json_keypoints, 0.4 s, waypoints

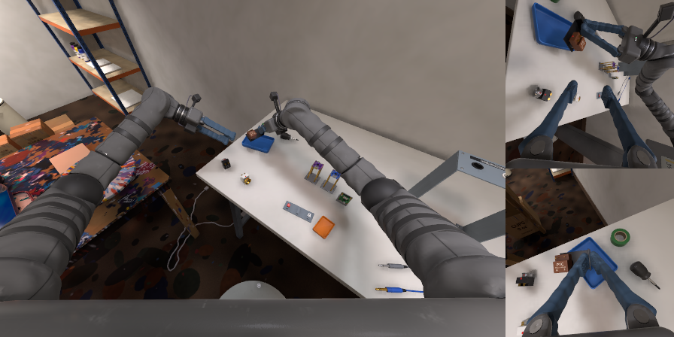R 738 -47 110, 59 38 -71, 57 -82 4, 1. L 617 92 165, -4 -83 -55, -47 -48 75, 52. Camera 96 0 621, 63 0 -78, 0 -100 0
{"right": {"points": [667.2, -92.1, 194.9, 732.4, -37.8, 109.4, 744.5, -55.2, 110.3]}, "left": {"points": [621.8, 191.5, 231.9, 600.1, 74.6, 192.2, 633.6, 108.8, 138.5]}}

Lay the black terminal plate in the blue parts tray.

{"right": {"points": [703.4, -70.8, 183.6, 763.5, -45.4, 82.3, 768.3, -64.8, 82.3]}}
